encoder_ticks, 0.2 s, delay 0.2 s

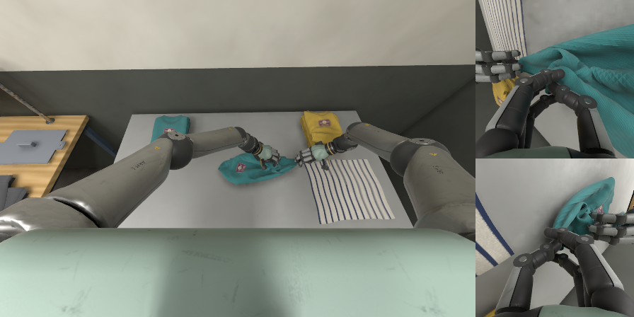R joints 59 38 -103 37 -45 50 8, 549 -319 868, 0 66 -75, 0 75 66, 0, tips 0 2 141, 23 -7 141, 0 16 149, -23 -7 141. L joints 59 -6 -110 38 -24 20 52, 552 -190 868, 1 -66 -75, -1 75 -66, 0, tips 0 -2 140, 23 6 141, 0 -16 149, -23 4 141. Torso joints 938. Base. Head 0 60. Camera 123 -3 1648, 49 0 -87, 0 -100 0
2714,2478,881,2472,1534,2612,2137,0,0,2,141,23,-7,141,0,16,149,-23,-7,141,2718,1975,801,2478,1770,2274,2635,0,0,-2,140,23,6,141,0,-16,149,-23,4,141,938,0,0,2048,2049,2732

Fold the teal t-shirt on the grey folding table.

2707,2441,847,2407,1551,2657,2142,0,0,16,132,23,-7,141,0,-7,140,-23,-7,141,2704,1946,789,2419,1776,2302,2629,0,0,-13,132,23,6,141,0,5,140,-23,4,141,938,0,0,2048,2049,2731
